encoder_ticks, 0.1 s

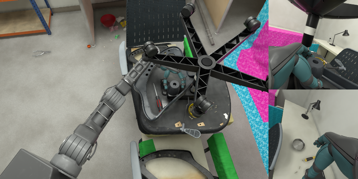R joints 121 15 -85 82 -96 92 -114, 548 18 1190, 0 0 -100, 100 0 0, 96, tips 15 -12 123, 21 106 124, 4 106 125, -13 107 122. L joints -15 61 74 38 100 -98 -30, 253 796 910, 45 -68 -57, -89 -41 -21, 75, tips 15 -2 124, 21 -92 126, 4 -92 125, -13 -92 122. Torso joints 233. Base. Camera 340 200 1890, -25 43 -87, 89 46 -3
3423,2223,1080,2979,952,3100,751,96,15,-12,123,21,106,124,4,106,125,-13,107,122,1876,2747,2895,2484,3188,929,1712,75,15,-2,124,21,-92,126,4,-92,125,-13,-92,122,233,0,0,2048

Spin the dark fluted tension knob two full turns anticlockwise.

3423,2224,1080,2979,952,3100,751,96,15,-12,123,21,106,124,4,106,125,-13,107,122,1876,2748,2894,2482,3187,930,1712,61,15,-12,124,21,-84,126,4,-83,125,-13,-84,122,233,0,0,2048
